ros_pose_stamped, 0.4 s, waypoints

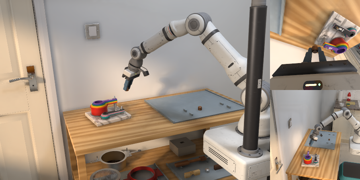R 651 385 145, 34 25 -91, -59 80 0, 21. Base. Camera -833 854 571, 91 -32 -27, -34 -94 -6
pose: {position: {x: 0.6512, y: 0.3848, z: 0.1455}, orientation: {x: -0.305, y: 0.927, z: 0.068, w: 0.207}}
gripper: {position: 0.0208}
base: {forward: 0.0000, left: 0.0000, turn_left: 0.000}

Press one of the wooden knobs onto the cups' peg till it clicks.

pose: {position: {x: 0.6570, y: 0.4532, z: 0.1373}, orientation: {x: -0.316, y: 0.924, z: 0.072, w: 0.206}}
gripper: {position: 0.0109}
base: {forward: -0.0001, left: 0.0000, turn_left: 0.000}
